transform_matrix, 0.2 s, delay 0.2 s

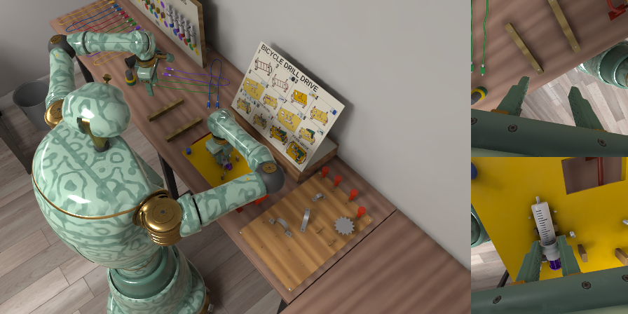R 424 -60 105, -1 0 -100, 99 -10 -1, 25. L 405 302 226, 0 0 -100, -78 -63 0, 60. Base. Camera -129 -698 1349, 39 40 -83, 72 -70 0
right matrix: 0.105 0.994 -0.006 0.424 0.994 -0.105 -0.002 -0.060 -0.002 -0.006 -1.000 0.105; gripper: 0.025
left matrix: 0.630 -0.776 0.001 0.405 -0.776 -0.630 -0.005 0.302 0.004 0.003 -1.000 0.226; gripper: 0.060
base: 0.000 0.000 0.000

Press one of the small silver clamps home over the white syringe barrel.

right matrix: 0.105 0.995 0.005 0.424 0.995 -0.105 -0.002 -0.060 -0.002 0.005 -1.000 0.094; gripper: 0.016
left matrix: 0.630 -0.776 0.001 0.405 -0.776 -0.630 -0.005 0.302 0.004 0.002 -1.000 0.227
